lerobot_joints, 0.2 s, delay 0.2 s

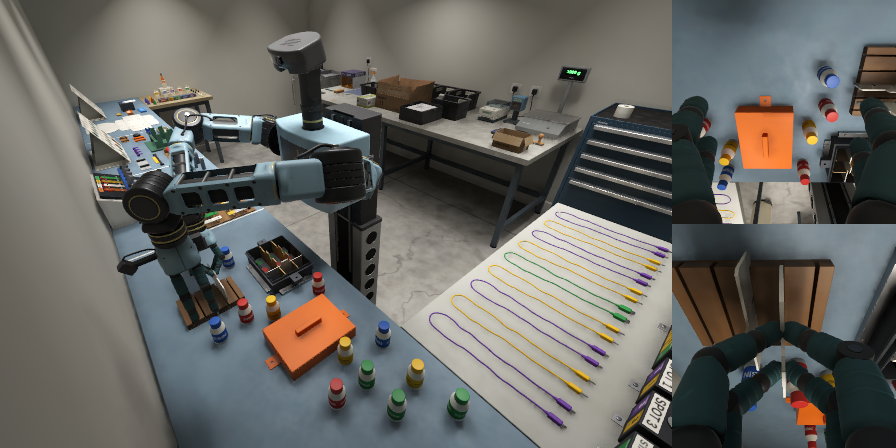R joints 106 27 -124 102 -72 46 64, 448 -32 107, 0 29 -96, -100 0 0, 0, tips 19 -7 130, 19 6 130, -19 6 130, -19 -7 130. L joints 127 39 -123 81 -61 87 -57, 534 246 305, 0 0 -100, 0 -100 0, 112, tips 19 66 131, 19 -66 131, -19 -66 131, -19 66 131. Torso joints 716. Base. Camera 563 776 768, -49 -65 -57, -79 62 -3
{"right_j1.pos": 106.0, "right_j2.pos": 26.8, "right_j3.pos": -123.8, "right_j4.pos": 102.2, "right_j5.pos": -72.1, "right_j6.pos": 45.9, "right_j7.pos": 63.7, "right_grip.pos": 0, "right_thumb_x.pos": 18.8, "right_thumb_y.pos": -7.4, "right_thumb_z.pos": 129.6, "right_index_x.pos": 18.6, "right_index_y.pos": 5.6, "right_index_z.pos": 130.2, "right_middle_x.pos": -18.6, "right_middle_y.pos": 6.0, "right_middle_z.pos": 130.2, "right_ring_x.pos": -18.6, "right_ring_y.pos": -7.0, "right_ring_z.pos": 130.2, "left_j1.pos": 126.9, "left_j2.pos": 39.0, "left_j3.pos": -123.3, "left_j4.pos": 81.0, "left_j5.pos": -61.3, "left_j6.pos": 87.1, "left_j7.pos": -57.0, "left_grip.pos": 100, "left_thumb_x.pos": 18.6, "left_thumb_y.pos": 66.1, "left_thumb_z.pos": 131.1, "left_index_x.pos": 18.6, "left_index_y.pos": -66.1, "left_index_z.pos": 131.0, "left_middle_x.pos": -18.6, "left_middle_y.pos": -66.1, "left_middle_z.pos": 131.0, "left_ring_x.pos": -18.6, "left_ring_y.pos": 66.1, "left_ring_z.pos": 131.0, "t1.pos": 715.8, "forward.pos": 0.0, "left.pos": 0.0, "turn_left.pos": 0.0}

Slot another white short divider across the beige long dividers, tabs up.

{"right_j1.pos": 110.0, "right_j2.pos": 29.7, "right_j3.pos": -117.8, "right_j4.pos": 110.5, "right_j5.pos": -66.0, "right_j6.pos": 55.2, "right_j7.pos": 43.8, "right_grip.pos": 0, "right_thumb_x.pos": 18.9, "right_thumb_y.pos": 14.1, "right_thumb_z.pos": 116.3, "right_index_x.pos": 18.6, "right_index_y.pos": -27.7, "right_index_z.pos": 104.7, "right_middle_x.pos": -18.6, "right_middle_y.pos": -27.4, "right_middle_z.pos": 104.5, "right_ring_x.pos": -18.6, "right_ring_y.pos": 26.5, "right_ring_z.pos": 105.4, "left_j1.pos": 126.9, "left_j2.pos": 39.0, "left_j3.pos": -123.3, "left_j4.pos": 80.9, "left_j5.pos": -61.3, "left_j6.pos": 87.1, "left_j7.pos": -57.1, "left_grip.pos": 100, "left_thumb_x.pos": 18.6, "left_thumb_y.pos": 66.1, "left_thumb_z.pos": 131.0, "left_index_x.pos": 18.6, "left_index_y.pos": -66.1, "left_index_z.pos": 131.0, "left_middle_x.pos": -18.6, "left_middle_y.pos": -66.1, "left_middle_z.pos": 131.0, "left_ring_x.pos": -18.6, "left_ring_y.pos": 66.1, "left_ring_z.pos": 131.0, "t1.pos": 715.2, "forward.pos": -0.1, "left.pos": 0.1, "turn_left.pos": 0.0}
